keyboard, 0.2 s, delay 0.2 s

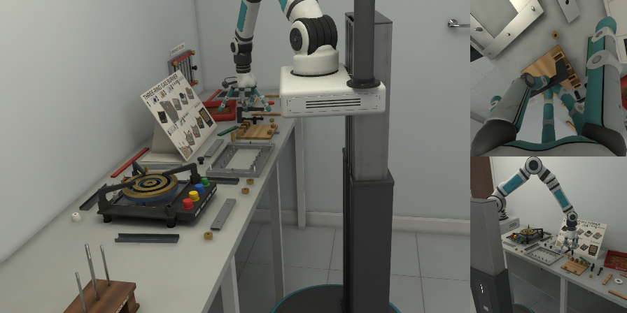R -3 603 2023, 0 100 0, 25 0 97, 4, tips 0 -10 146, 101 -33 140, 6 8 147, -6 8 146, -100 -32 140. Base. Camera 735, -3 37 93, 100 8 0

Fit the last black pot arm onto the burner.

> x4
